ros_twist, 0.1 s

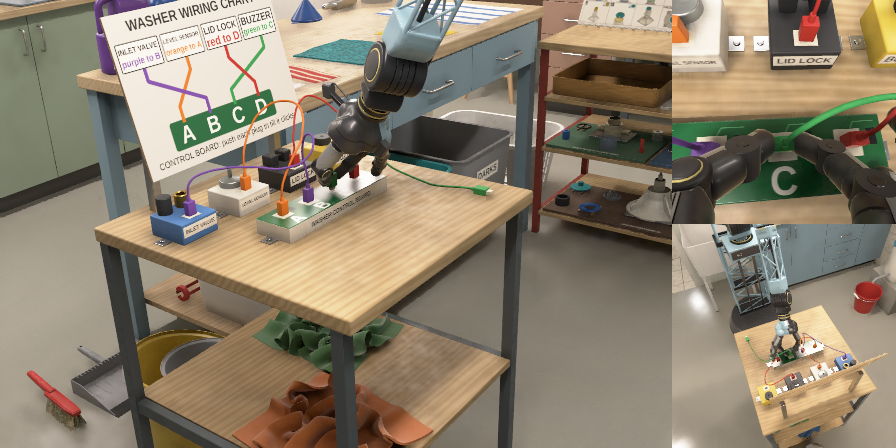R 892 -40 64, 58 -14 -80, -17 -98 4, 13, tips 0 -19 175, 30 95 176, 0 17 178, -30 95 176. Base. Camera 40 1140 619, 53 -74 -41, -82 -57 -5

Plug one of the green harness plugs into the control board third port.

twist: {linear: {x: 0.000, y: 0.000, z: 0.000}, angular: {x: 0.00, y: 0.00, z: 0.00}}
gripper: {position: 0.013}
thumb: {thumb_x: 0.000, thumb_y: 0.000, thumb_z: 0.000}
index: {index_x: 0.000, index_y: 0.000, index_z: 0.000}
middle: {middle_x: 0.000, middle_y: 0.000, middle_z: 0.000}
ring: {ring_x: 0.000, ring_y: 0.000, ring_z: 0.000}
cmd_vel: {linear: {x: 0.000, y: 0.000}, angular: {z: 0.00}}
